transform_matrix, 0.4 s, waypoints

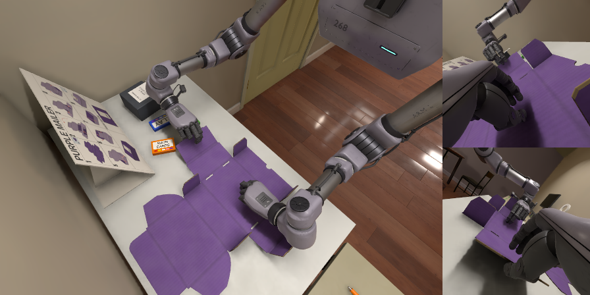R 404 -251 62, 0 47 -89, 0 89 47, 23, tips 15 22 125, 22 60 125, 5 60 125, -11 40 66, -27 38 60. L 392 18 23, -2 -41 -91, 3 91 -41, 15, tips 15 -32 124, 22 -62 125, 5 -62 125, -11 -40 66, -27 -37 60. Base. Camera 663 133 746, -38 -37 -85, -75 67 4
right matrix: -1.000 -0.003 0.002 0.404 -0.001 0.885 0.465 -0.251 -0.003 0.465 -0.885 0.062; gripper: 0.023; thumb: 0.015 0.022 0.125; index: 0.022 0.060 0.125; middle: 0.005 0.060 0.125; ring: -0.011 0.040 0.066; little: -0.027 0.038 0.060
left matrix: -0.999 0.032 -0.016 0.392 0.036 0.913 -0.406 0.018 0.002 -0.407 -0.914 0.023; gripper: 0.015; thumb: 0.015 -0.032 0.124; index: 0.022 -0.062 0.125; middle: 0.005 -0.062 0.125; ring: -0.011 -0.040 0.066; little: -0.027 -0.037 0.060
base: 0.000 0.000 0.000

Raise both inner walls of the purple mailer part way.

right matrix: -1.000 -0.001 -0.001 0.404 -0.001 0.891 0.455 -0.248 0.001 0.455 -0.891 0.066; gripper: 0.016; thumb: 0.015 0.022 0.124; index: 0.021 0.052 0.125; middle: 0.005 0.053 0.125
left matrix: -0.999 0.032 -0.016 0.391 0.036 0.913 -0.406 0.019 0.001 -0.406 -0.914 0.016; gripper: 0.037; thumb: 0.009 -0.010 0.126; middle: 0.005 -0.063 0.126
